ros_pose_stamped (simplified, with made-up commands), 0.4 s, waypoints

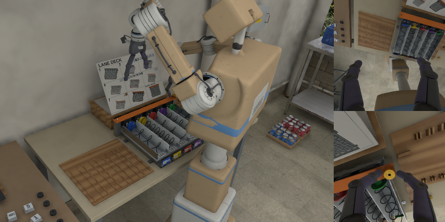R 463 -405 117, 0 0 -100, -61 -80 0, 33, tips 0 -25 146, 0 24 147. L 394 111 495, 0 0 -100, 0 -100 0, 126, tips 0 75 146, 0 -74 147. Base. Camera -305 1108 1105, 39 -74 -55, -85 -52 9
right_pose: {position: {x: 0.4635, y: -0.4053, z: 0.1170}, orientation: {x: -0.948, y: 0.320, z: 0.001, w: 0.001}}
right_gripper: {position: 0.0329}
right_thumb: {thumb_x: 0.0000, thumb_y: -0.0250, thumb_z: 0.1462}
right_index: {index_x: 0.0000, index_y: 0.0245, index_z: 0.1468}
left_pose: {position: {x: 0.3939, y: 0.1112, z: 0.4954}, orientation: {x: -1.000, y: 0.000, z: 0.001, w: 0.001}}
left_gripper: {position: 0.1261}
left_thumb: {thumb_x: 0.0000, thumb_y: 0.0746, thumb_z: 0.1460}
left_index: {index_x: 0.0000, index_y: -0.0740, index_z: 0.1466}
base: {forward: 0.0000, left: 0.0000, turn_left: 0.000}

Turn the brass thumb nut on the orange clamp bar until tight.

right_pose: {position: {x: 0.4633, y: -0.4059, z: 0.1174}, orientation: {x: -0.948, y: 0.319, z: 0.001, w: 0.001}}
right_gripper: {position: 0.0272}
right_thumb: {thumb_x: 0.0000, thumb_y: -0.0200, thumb_z: 0.1462}
right_index: {index_x: 0.0000, index_y: 0.0195, index_z: 0.1468}
left_pose: {position: {x: 0.3942, y: 0.1114, z: 0.4953}, orientation: {x: -1.000, y: 0.000, z: 0.001, w: 0.001}}
base: {forward: 0.0000, left: -0.0001, turn_left: 0.000}
